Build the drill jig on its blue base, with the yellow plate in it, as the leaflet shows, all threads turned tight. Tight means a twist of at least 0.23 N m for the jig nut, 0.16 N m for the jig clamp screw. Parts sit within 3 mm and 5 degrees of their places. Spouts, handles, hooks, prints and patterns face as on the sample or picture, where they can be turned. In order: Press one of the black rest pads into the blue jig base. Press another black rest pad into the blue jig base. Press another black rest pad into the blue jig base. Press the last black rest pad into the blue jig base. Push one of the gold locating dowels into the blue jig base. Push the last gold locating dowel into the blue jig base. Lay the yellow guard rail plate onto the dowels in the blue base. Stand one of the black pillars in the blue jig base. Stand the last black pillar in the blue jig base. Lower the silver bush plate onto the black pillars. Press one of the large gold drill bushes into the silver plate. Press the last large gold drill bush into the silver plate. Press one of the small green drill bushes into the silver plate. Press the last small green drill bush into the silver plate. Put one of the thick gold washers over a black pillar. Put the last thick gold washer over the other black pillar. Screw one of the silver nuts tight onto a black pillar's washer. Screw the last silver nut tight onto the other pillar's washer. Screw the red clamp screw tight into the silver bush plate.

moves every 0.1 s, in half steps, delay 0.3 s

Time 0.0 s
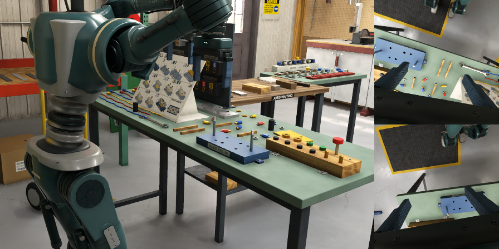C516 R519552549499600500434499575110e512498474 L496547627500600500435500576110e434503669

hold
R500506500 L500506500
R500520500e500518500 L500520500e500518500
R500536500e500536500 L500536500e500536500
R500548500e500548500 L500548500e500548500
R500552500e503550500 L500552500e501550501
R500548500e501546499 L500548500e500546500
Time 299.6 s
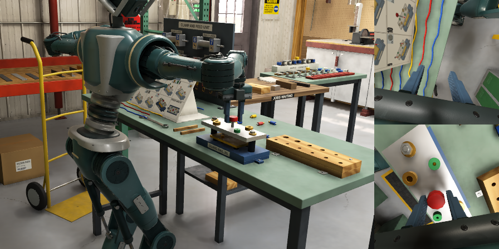C516 R544596608500600503591499542039e524542534 L421581747500600500418500442050e349547737

R500500500499392498500
R500500500499392498500
R500500500499392498500
R500500500499392498500
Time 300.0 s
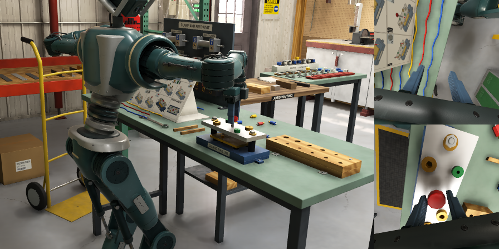C516 R544596608500600503536497593039e524542534 L421581747500600500418500442050e349547737

R500500500499398498500
R500500500499434498500
hold
hold
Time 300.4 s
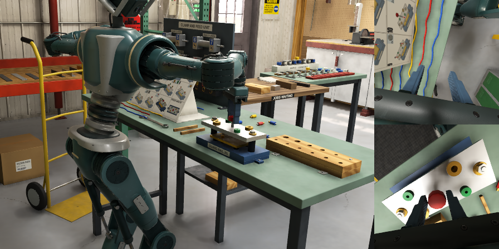C516 R544596608500600503461498592039e524542534 L421581747500600500418500442050e349547737

R500500500500500500461
hold
hold
hold
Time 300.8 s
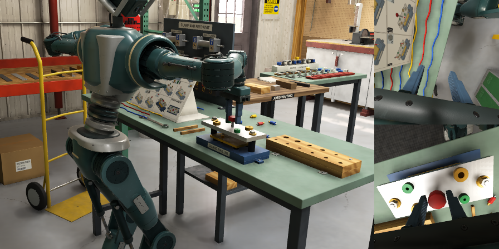C516 R544596608501600503444498583039e524542534 L421581747500600500418500442050e349547737

R502500499500508500500
R502500499500544500500
R502500499501582502500
R502500499501602502500
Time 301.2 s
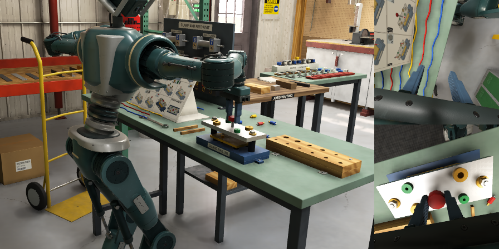C516 R544596608500600503444498583032e524542534 L421581747500600500418500442050e349547737

R502500499501608502500
R502500499503610501500
R502500499503610501500
R502500499503610501500
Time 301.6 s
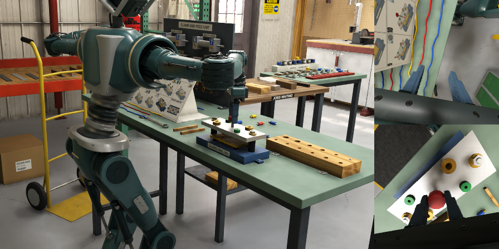C516 R544596608501600502497498600032e524542534 L421581747500600500418500442050e349547737

R502500499503608501500
R502500499503610501500
R502500499503610501500
R503500501503610501500
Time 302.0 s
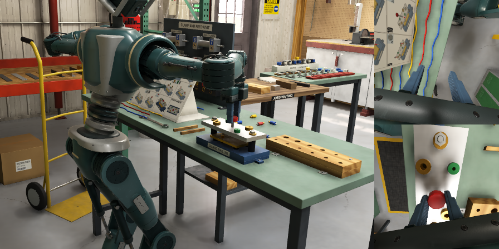C516 R543596608501600502568498573032e524542534 L421581747500600500418500442050e349547737

R503500501503608501500
R503500501503608501500e502504499
R503500501501610502500
R503500501501608502500
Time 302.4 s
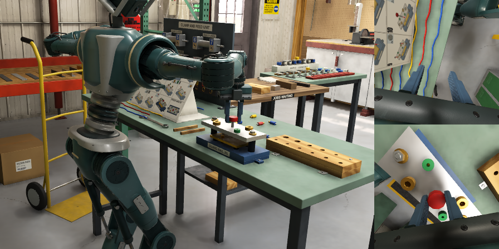C516 R543596608501600502600499505032e524542534 L421581747500600500418500442050e349547737

R503500501503608503500
R503500501503610503500
R504500500503610503500
R504500500503608503500
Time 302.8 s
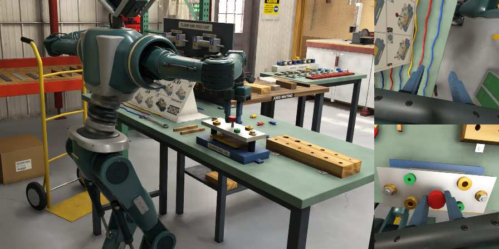C516 R543596608501600501575500434032e524542534 L421581747500600500418500442050e349548738

R504500500505610502500
R504500500504610500500
R504500500504608500500
R504500500504610500500
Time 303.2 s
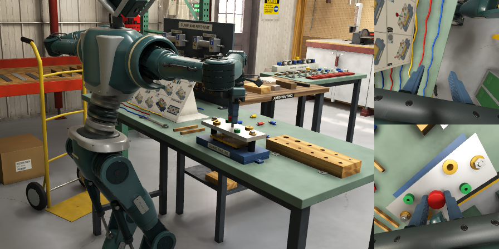C516 R543596608500600501508501400032e524543534 L421581747500600500418500442050e349548738

R504500498504610498500
R504500498502610499500
R504500498502602499500
R504500498502566499500
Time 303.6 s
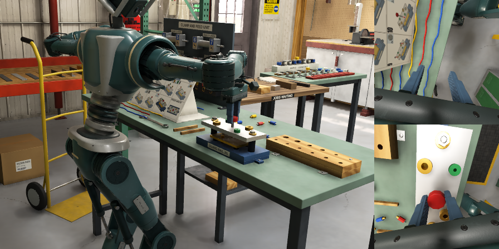C516 R543596608500600502436501423032e524542534 L421581747500600500418500442050e349548738

hold
hold
R504500498499502498500
hold
